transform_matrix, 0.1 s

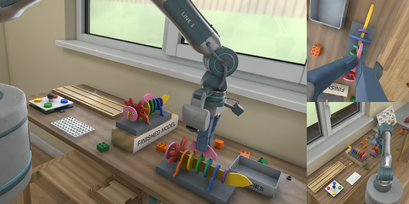R 487 -467 129, -3 0 -100, -99 -13 3, 5. Base. Camera -80 -763 481, 70 62 -35, 69 -72 10
matrix: 0.130 -0.991 -0.028 0.487 -0.992 -0.130 -0.003 -0.467 -0.001 0.028 -1.000 0.129; gripper: 0.005
base: 0.000 0.000 0.000

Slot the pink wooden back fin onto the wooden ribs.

matrix: 0.130 -0.991 -0.026 0.487 -0.992 -0.130 -0.004 -0.467 0.001 0.026 -1.000 0.117; gripper: 0.000
